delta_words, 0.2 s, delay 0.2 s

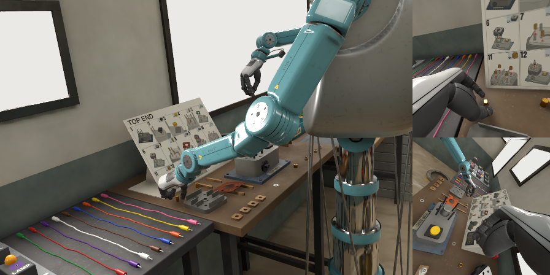R 159 225 1416, 0 100 0, -85 0 -53, 0, tips 16 47 117, 23 48 124, 6 45 122. L -149 477 1066, 6 87 50, 99 0 -14, 14, tips 15 -27 125, 15 -67 125, 6 -44 74. Base. Camera 498, -3 26 96, 99 10 0

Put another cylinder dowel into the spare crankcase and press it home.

Rt499502497i500496500m498498500 L right 0 close 12t500491500i500508500m500500500 B500500500
